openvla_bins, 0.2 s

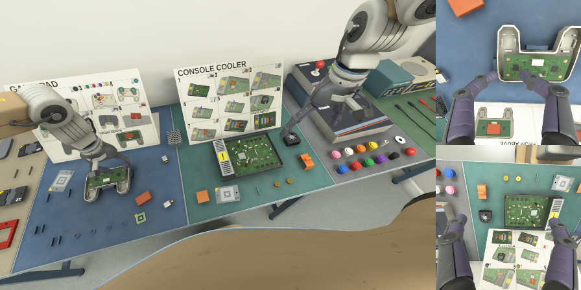R 242 -48 459, 0 55 84, -97 21 -14, 126, tips 0 -74 146, 0 74 147. L -355 86 615, 0 55 84, -95 25 -16, 32, tips 0 25 146, 0 -24 147. Base. Camera 627, 0 -55 -84

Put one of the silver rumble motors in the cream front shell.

129 128 129 128 128 128 255 128 128 128 128 128 128 170 110 139 128 118 112 66 128 128 128 128 128 128 128 128 128
